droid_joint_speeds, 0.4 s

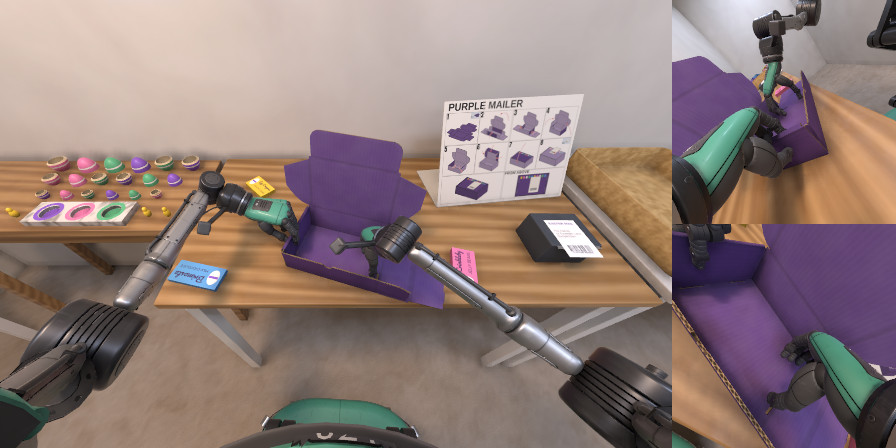R joints 31 28 -51 107 15 -77 46, 467 -58 20, -7 -1 -100, 99 15 -7, 60, tips 15 9 124, 21 83 125, 4 85 125, -13 84 122, -28 87 109. L joints 37 25 -20 67 90 -89 -87, 500 141 51, -3 -38 -93, 8 92 -38, 0, tips 17 -41 120, 23 -58 124, 6 -45 63, -10 -43 56, -22 -42 51. Torso joints 277. Base. Head 3 43. Camera 119 5 549, 66 4 -75, 5 -100 0

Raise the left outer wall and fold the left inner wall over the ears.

[0.01, -0.01, 0.00, -0.02, 0.01, 0.00, -0.01, 0.36, 0.000, 0.000, 0.000, 0.000, 0.000, 0.000, 0.000, 0.000, 0.000, 0.000, 0.000, 0.000, 0.000, 0.000, 0.000, 0.04, -0.03, -0.03, -0.12, -0.03, 0.00, -0.06, 1.00, -0.014, 0.030, 0.015, -0.005, -0.018, 0.010, 0.000, -0.001, -0.003, 0.000, 0.000, 0.000, 0.000, 0.000, 0.000, -0.001, 0.000, 0.000, 0.000, 0.00, 0.00]
